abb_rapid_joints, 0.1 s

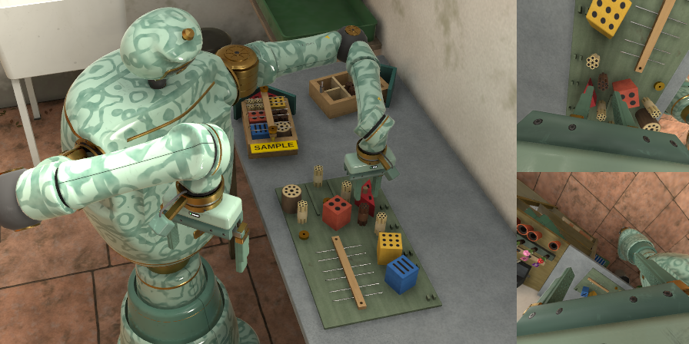R joints 148 41 -113 86 -103 135 -113, 441 -262 456, -1 0 -100, -96 -26 1, 110. L joints 90 71 -94 121 114 -101 44, 394 327 115, 0 1 -100, -60 -80 0, 34. Torso joints 348. Base. Camera 968 -748 1262, -48 57 -67, 77 64 -2
T_ROB_R: MoveAbsJ [148.3,41.4,-112.8,86.5,-103.3,134.8,-113.0], vmax, fine, tool0;
T_ROB_R: g_MoveTo 110.0;
T_ROB_L: MoveAbsJ [90.4,70.8,-93.6,120.6,114.4,-100.5,44.2], vmax, fine, tool0;
T_ROB_L: g_MoveTo 34.0;
Set_torso [347.6];
Set_base [0.0,0.0,0.0];

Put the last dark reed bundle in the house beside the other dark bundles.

T_ROB_L: MoveAbsJ [88.4,69.6,-93.9,119.7,111.6,-98.1,43.6], vmax, fine, tool0;
Set_base [-0.1,0.1,0.0];
